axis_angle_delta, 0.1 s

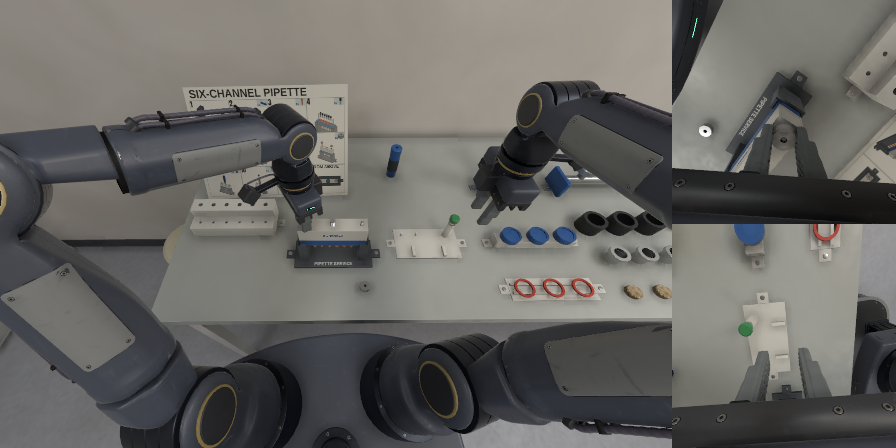R 340 -332 977, 0 0 -100, -100 9 0, 30. L 384 31 932, -1 0 -100, 91 41 -1, 22. Base. Head -6 55. Camera 43 -8 1408, 57 -6 -82, -10 -100 0

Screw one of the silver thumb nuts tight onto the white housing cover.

right position: 0.0 0.0 0.0; rotation: 0.22 -0.25 0.94 0.1
left position: 0.0 0.0 -0.2; rotation: 0.00 -0.02 -1.00 27.0; gripper: 0.0
base: 0.0 0.0 0.0
head: 0.1 0.0
